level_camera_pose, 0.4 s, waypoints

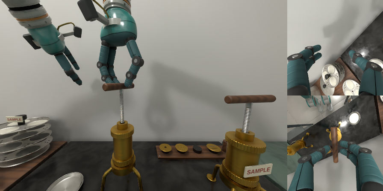R -56 -3 237, 1 100 -1, -90 2 43, 25, tips 0 -21 145, 12 20 147, -12 20 147. L -243 -31 348, 2 71 70, 56 58 -59, 71, tips 0 45 145, 12 -43 146, -12 -44 147. Camera 291, 0 14 99, 100 0 0
R486499309501600499410502543025t500500500i500500500m500500500 L439492337502571570556558441071t500500500i500500500m500500500

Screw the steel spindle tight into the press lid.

R486500309501600499410502543000t500509500i500490500m500490500 L439492337502571570556558441072
